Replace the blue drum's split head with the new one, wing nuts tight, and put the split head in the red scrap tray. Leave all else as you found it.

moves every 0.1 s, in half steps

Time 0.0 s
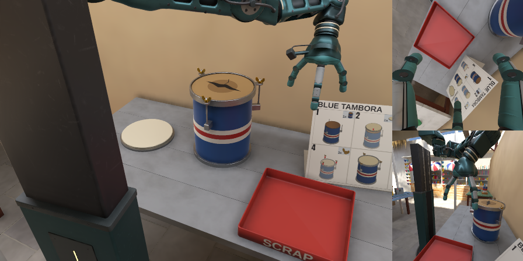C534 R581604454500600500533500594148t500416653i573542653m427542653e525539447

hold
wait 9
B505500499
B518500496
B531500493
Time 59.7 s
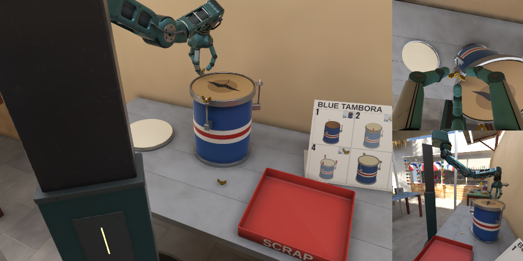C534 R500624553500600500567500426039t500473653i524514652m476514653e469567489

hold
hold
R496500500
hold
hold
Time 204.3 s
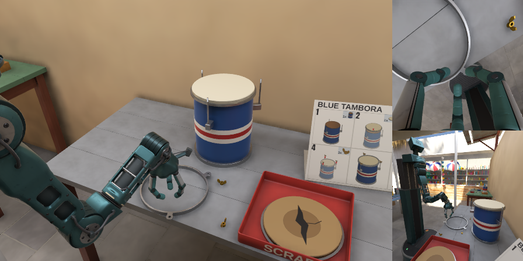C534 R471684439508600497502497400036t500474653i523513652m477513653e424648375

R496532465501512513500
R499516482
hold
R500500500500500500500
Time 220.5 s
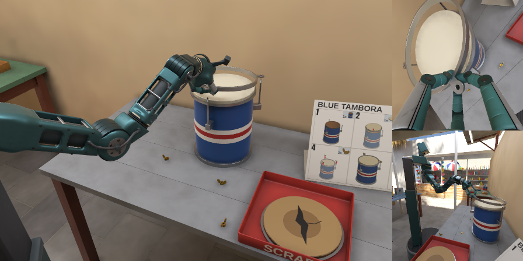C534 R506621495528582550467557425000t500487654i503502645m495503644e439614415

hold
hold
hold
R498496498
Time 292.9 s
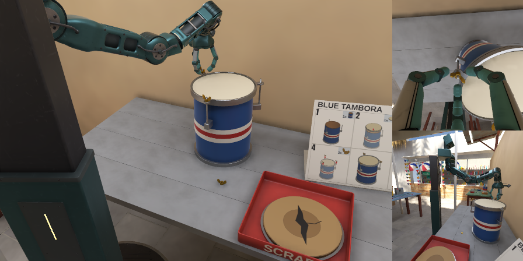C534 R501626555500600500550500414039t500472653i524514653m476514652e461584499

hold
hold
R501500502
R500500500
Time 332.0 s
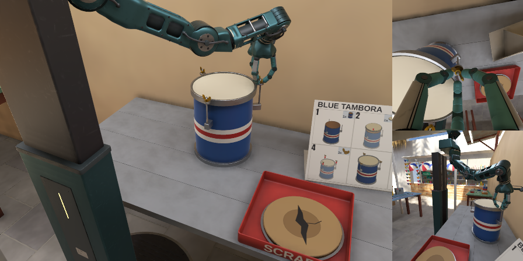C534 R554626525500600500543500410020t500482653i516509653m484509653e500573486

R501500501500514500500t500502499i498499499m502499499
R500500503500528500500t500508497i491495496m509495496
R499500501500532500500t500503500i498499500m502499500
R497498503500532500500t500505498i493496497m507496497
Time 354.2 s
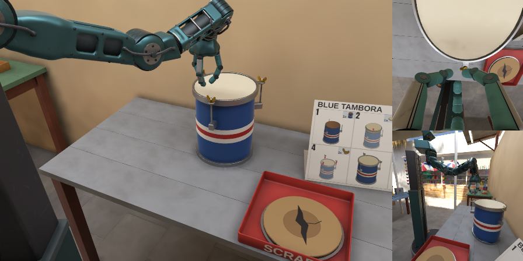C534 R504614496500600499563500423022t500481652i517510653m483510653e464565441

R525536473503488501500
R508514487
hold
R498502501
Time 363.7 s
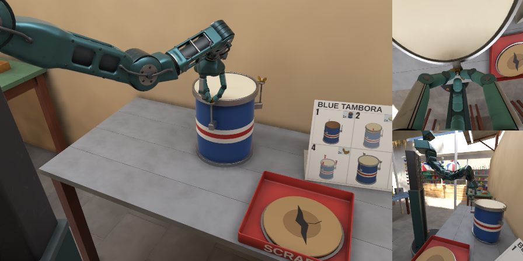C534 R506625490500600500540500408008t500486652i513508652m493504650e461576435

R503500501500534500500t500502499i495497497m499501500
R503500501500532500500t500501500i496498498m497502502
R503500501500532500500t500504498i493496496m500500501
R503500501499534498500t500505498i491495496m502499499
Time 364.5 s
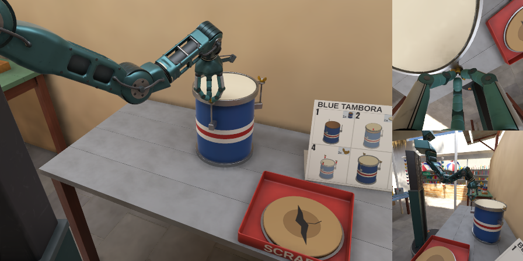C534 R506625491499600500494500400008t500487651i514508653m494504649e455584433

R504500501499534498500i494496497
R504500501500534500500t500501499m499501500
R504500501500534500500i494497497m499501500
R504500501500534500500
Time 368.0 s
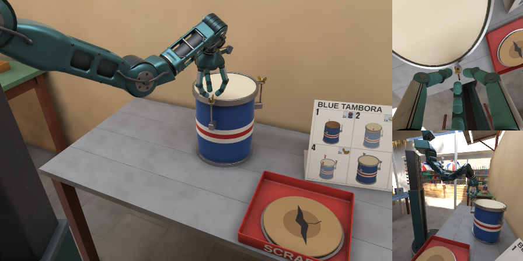C534 R508621492504600501526500404025t500479653i518510653m482510653e459579434

R507502502501426497500
R509500501501428496500
R507502502501434496500t500502499i499499499m502499499
R504508501501450497500t500502500i499499500
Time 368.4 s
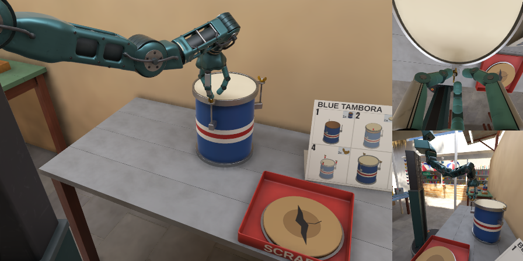C534 R509621493505600504570500429023t500480652i517510652m483510653e465567437

R503518501499468498500t500501500
R502522499t500503499i495497498m505497498
R500518500500496500500t500501500i499500500m501500500
hold
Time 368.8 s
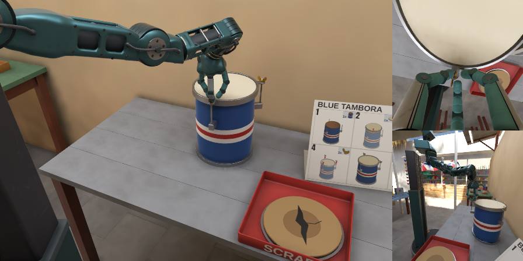C534 R510625492505600504577499436018t500482652i515508652m486508652e468561439

R500502500
hold
hold
R500502500500514500500t500501500i499500500
R499502498501526502500t500507497i491495496m508495496
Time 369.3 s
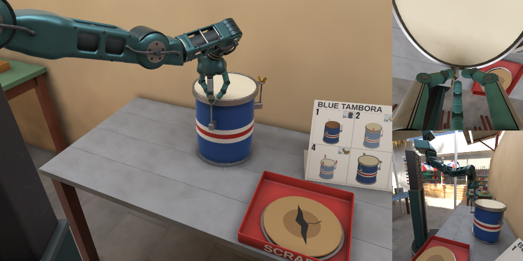C534 R510626492505600504572499431019t500483652i515509652m485509652e467563439

R497500497501532502500t500502500i498499500m501499500
R499498498499532503500t500505498i494497497m505497498
R501500497499532504500t500511494i489494493m511493493
R501500497499532504500m511493493
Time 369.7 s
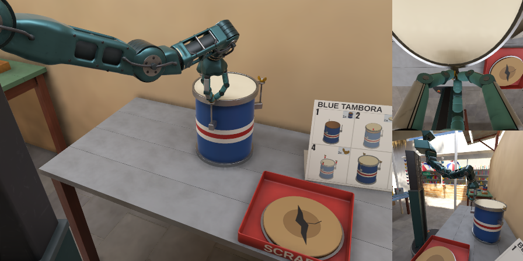C534 R509625492503600503554501416006t500484652i505503647m490506650e465570436

R501500497499532503500t500508496i496498498m507496496
R500500500499532503500t500511495i499499500m508495496
R500500500499532503500t500514493i497498498m510494494
R500500500499532503500t500516492i494496496m512493492
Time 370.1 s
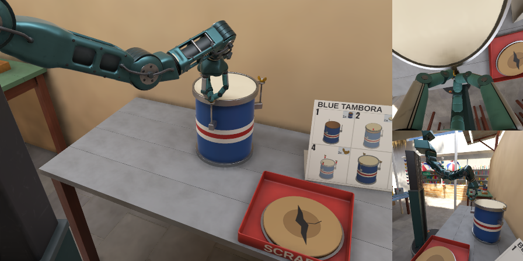C534 R509625491501600501534501406004t500483652i503502646m490506650e462575435

R502500499496534501500t500518491i493496495m513492491
R502500499496534501500t500519491i492495495m515491490
R502500499498534501500t500518491i493496495m514491490
R502500499500532500500t500516492i495497496m513492491
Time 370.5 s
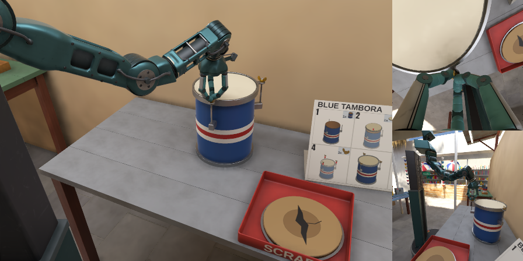C534 R509625491500600499511499401003t500484652i501500645m490506650e460578434

R502500499500524500500t500515492i497498497m512492491
R502500499500516500500t500514493i497499498m511493493
R502500499500514500500i498499498m510493493
R502500499499514498500m510493493
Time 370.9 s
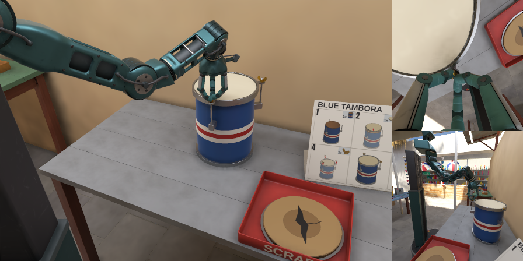C534 R509625491499600500499500400003t500483652i502501645m490506650e458581434

R502500499499512498500m510493493
R502500499500514500500i497498498m510493493
R502500499500522500500t500515493m511492493
R502500499500530500500i496498498m511492493
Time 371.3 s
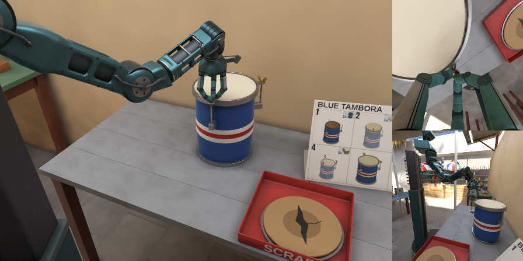C534 R509625491499600500487500401003t500483652i502501645m490506650e457582433

R502500499499532498500m511492492
R500500500499534498500i497498498m511492493
R500502500499534498500t500514493m510492493
R502502499500534500500i498499499m509493494
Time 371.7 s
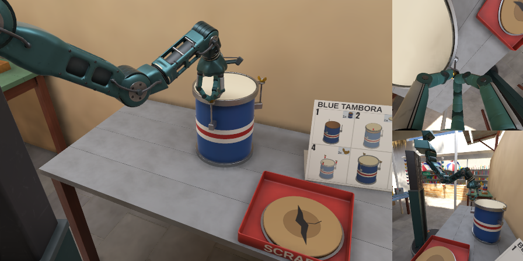C534 R508625490500600500465500406004t500483653i501501645m490506650e454585433

R502502499500534500500t500514493i499499499m508494495
R502502499499536498500t500514493m507494495
R502502499499536498500i499500499m506494495
R502502499497532499500m506494495
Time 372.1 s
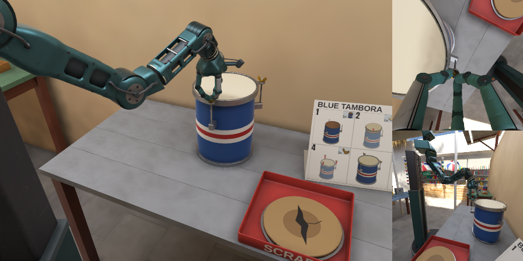C534 R508625490500600500444500417004t500482653i502501645m491505650e452587433

R503502501498522501500t500515493i498499499m507493495
R504502501t500517491i496498497m509492494
R504502501t501519490i494497496m510491493
Rm510491493
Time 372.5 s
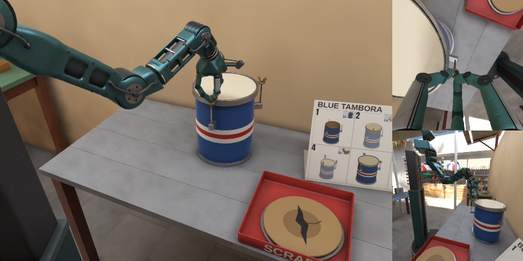C534 R508625490499600500439500420004t500482653i502501645m491505649e451587434

R504502501499500498500t500514494i496498498m507493495
R506502500499488498500t500505498i499499499m503498498
R506502500500474500500t500499500i501500500m499500500
R508502499500466500500t500498500i502501500m499501500
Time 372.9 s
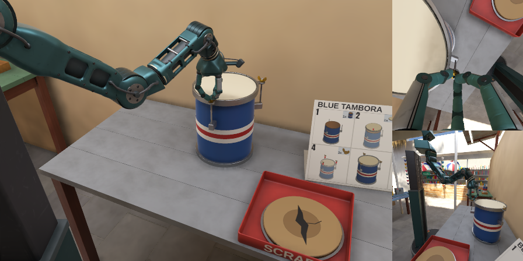C534 R508625490500600500451500413006t500482653i502501645m489506650e452587433

R508500498500466500500t500499500i501500500m501500500
R503492497498478501500t500499500m501500499
R501482497t500497500i503502500m499501499
R500476500
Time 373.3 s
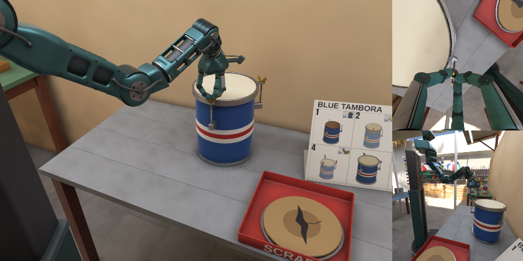C534 R509623490500600499462499407010t500479653i504502645m488507650e454585433

R500476500i505503502
R498486501t500500499i508505505m496502502
R500496500500500500500t500501500i510506506m496503503
R500500500i509505505m496503502
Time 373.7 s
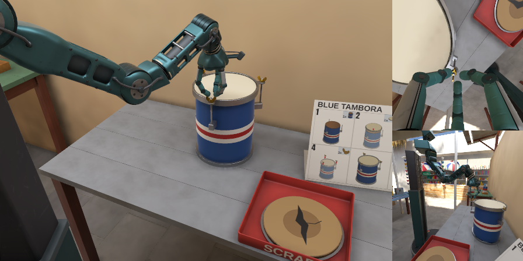C534 R509620490500600500462500407020t500478652i513507650m484509652e455584434

Ri506504503m497502501
hold
Ri502501501
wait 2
R498500501499486498500
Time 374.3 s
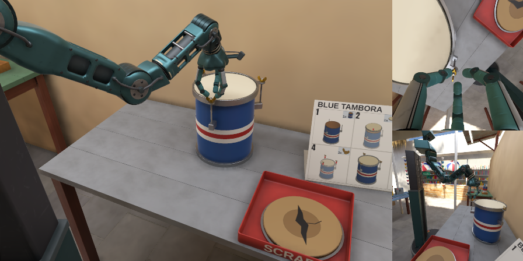C534 R509620490500600500462500407025t500479653i518510652m482510652e455584434

R497502503501470497500
R496502506501452497500
R494502506501438497500
R492500507501430496500
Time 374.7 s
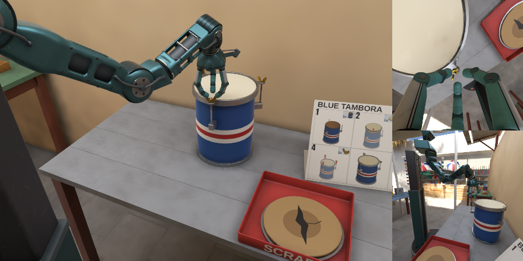C534 R508621491502600500495500400025t500479653i518510652m482510652e457582433

R492500507501430496500t500501500
R494500506501430496500m501500500
R494500506501432497500
R494500506501432497500
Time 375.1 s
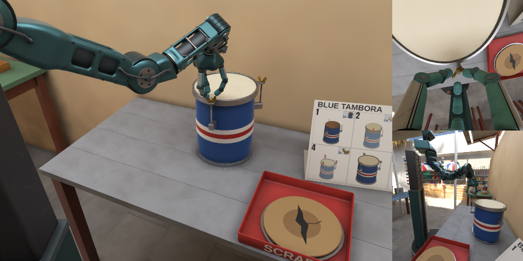C534 R507621492504600502545500410024t500480653i518510652m482510652e461576435

R494502506501434496500t500501500i499499500m501499500
R496512506501452497500t500504499i496498499m503498499
R495520504500470500500t500502500i498499500m501499501
R498520501500486500500t500503499i497498499m503498499
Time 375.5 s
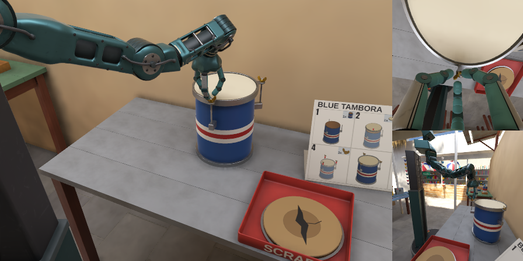C534 R506623493505600505574500433019t500482652i515509652m484509652e464569438

R500516500t500499500i501500500m500500501
R500510500
R500504500i501501501
hold
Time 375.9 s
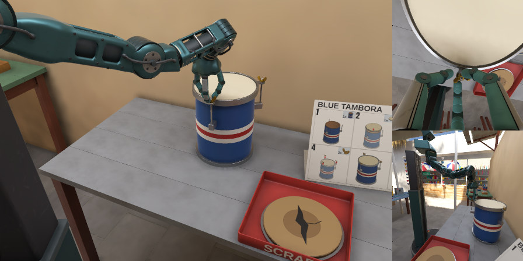C534 R506626493505600505575500434020t500481652i516509652m484509653e464569438

hold
R502500499500514500500i499499499m502499499
R503500501501526502500t500508497i490494495m511494495
R503500501501532502500t500502500i498499500m502499500
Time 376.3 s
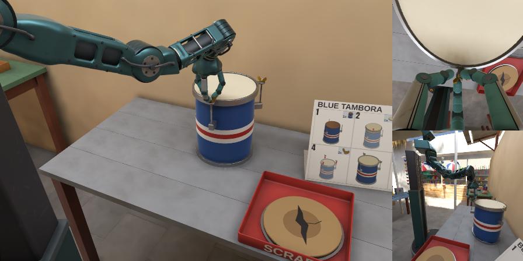C534 R506626493505600504566500425012t500485651i511507650m487508652e463571437

R503498501499532503500t500504498i495497498m506497497
R503498501499532504500t500511494i486492491m518490489
R503500501499532504500t500520488i475486481m528484479
R503500501499532503500t500515491i478487483m527485480
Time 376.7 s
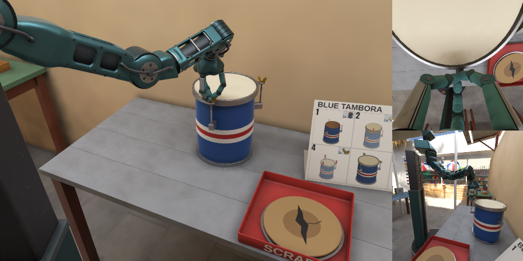C534 R507625494503600503547501412003t500498644i509505650m486508652e462574436

R501500502497532503500t500505497i481489486m525485482
R498500501497534505500t500498502i488493492m519489488
R498500501499534504500t500492505i495497497m512493494
R498500501499534503500t500487506i504502501m505497498
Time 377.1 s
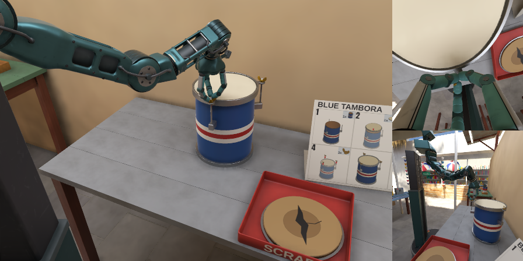C534 R508625494501600501526501403007t500493647i508504649m482510653e460577436

R498502501499534503500
R496502499499526503500t500495501i502501500m511494495
R493502498499518503500t500507497i495497497m521488490
R493502498500516500500t500516491i486492490m531482480
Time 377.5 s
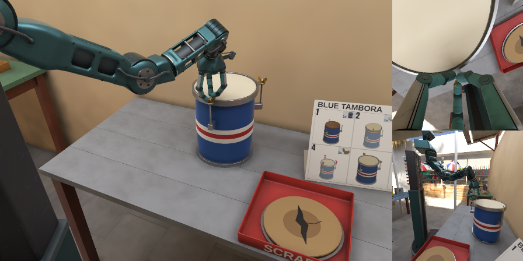C534 R508625494500600500512500401012t500487650i505503647m480512654e459578436

R496504499500514500500t500522487i479488482m540477470
R496504501500512500500t500515490i484491486m537479473
R494504502501514502500t500508495i491495494m530483481
R494504502500514500500t500502498i499499499m522487488
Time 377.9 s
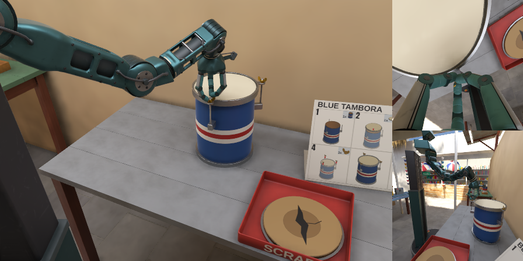C534 R508625494500600500504500400006t500491648i502501645m481511654e458580435

R494504502500514500500t500495502i506504504m514492494
R494504502501514502500t500492503i512507506m509495496
R496504501501514502500
R496504501500514500500t500501499i506503503m516490492
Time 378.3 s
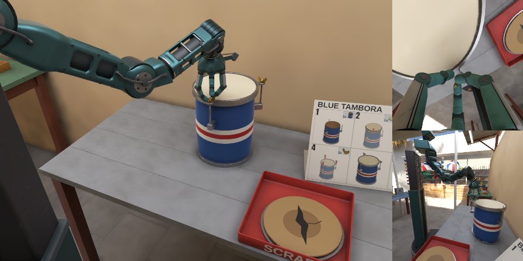C534 R508625494500600500496500400013t500483651i502501644m478513654e457580435

R496502501500514500500t500515492i493496495m531482481
R496502501500514500500t500527483i481489483m544475466
R497502503502516499500t500526482i478487478m547473459
R497502503502514499500t500519487i484491485m542476467
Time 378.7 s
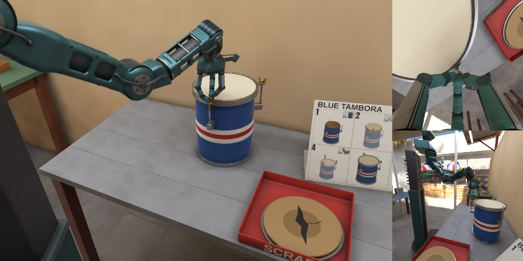C534 R507625493499600500487499401000t500489648i498499642m490506650e456582435

R501502508501514497500t500513492i492495493m532482477
R506504511500514500500t500508495i499499498m517490488
R505504509500514500500t500502499i505503503m510494494
R505504509501520497500t500495502i512507507m503498499
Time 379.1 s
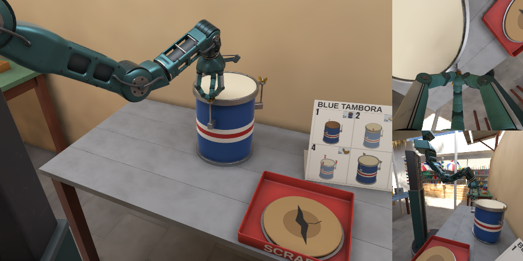C534 R507625493499600500479500402000t500488648i500500642m489506650e455583435

R504504507501528497500t500493503i515509508m499500500
R504504507500532500500
R506504506500532500500t500503499i509505505m507496496
R507504508499532498500t500518491i495497497m522487485
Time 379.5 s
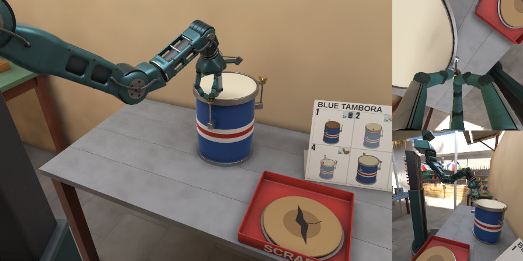C534 R508625492500600500456500410003t500485650i501501643m489506650e453585435

R507504508501530497500t500529482i482489484m534480470
R508504510501520497500t500525482i479488480m535480466
Rt500521486i483490485m531482473
Rt500520487m530482474
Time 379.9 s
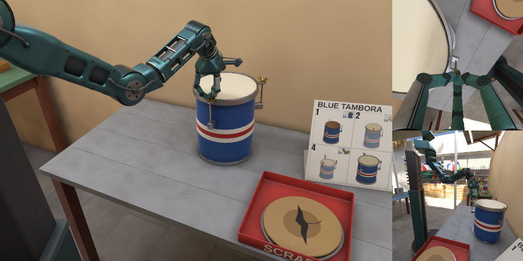C534 R507625492500600500446500416000t500489648i499499642m490506650e452586435

Ri485491486
R510502511502500499500t500519489i487492489m528484477
R508502512500486500500t500513494i493496495m522487485
R506502511499472498500t500508496i497498498m514492491
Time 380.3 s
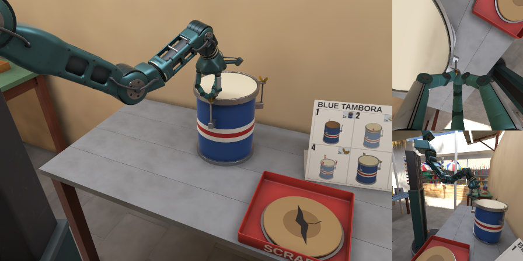C534 R508625493500600500453500412000t500489649i500500643m490506650e452585435

R504502511501466497500t500503499i499499499m505497498
R503500510502466499500t500500499i499499499m501500500
R503492510500478500500t500499500i500500499m500500499
R503482509t500498500i500500499m499500499
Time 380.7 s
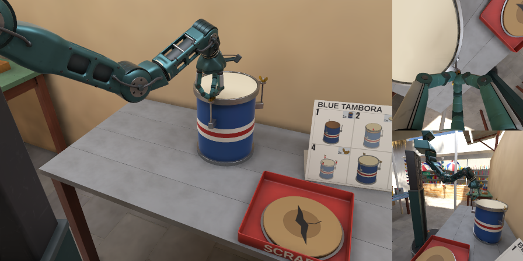C534 R508624494500600500470500405001t500488648i501500644m488507651e454583435

R502476508i501501499m499500499
R499476504t500500499
R498484501t500500501i504502502m497501500
Rt500496502i510506506m496502501
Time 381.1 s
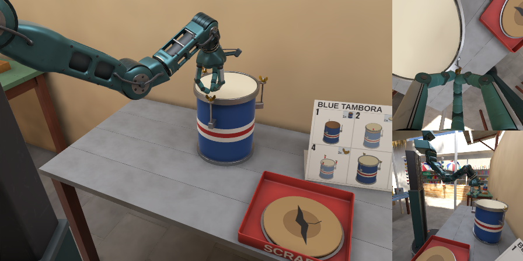C534 R508620495501600500470500404005t500486649i503502644m487508650e455582436

Rt500494503i513507508m495503502
Rt500494503i512507507
Rt500496502i508505504
Ri505503502m498501501
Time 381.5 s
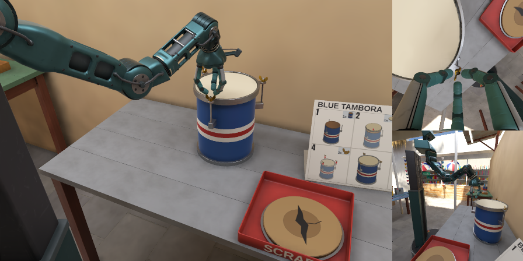C534 R508620495501600500471500404022t500480652i516509652m483510652e455582436

hold
Rt500499500
hold
hold
R501488504
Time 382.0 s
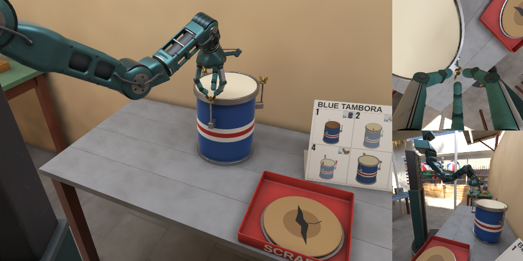C534 R508620494500600500471500404025t500479652i518510652m482510652e455582436

R502472506500496500500m501500500
R496452506496482501500t500501500
R490440503492468502500i499500500
R490440501492462501500t500503499i495497498m505497498
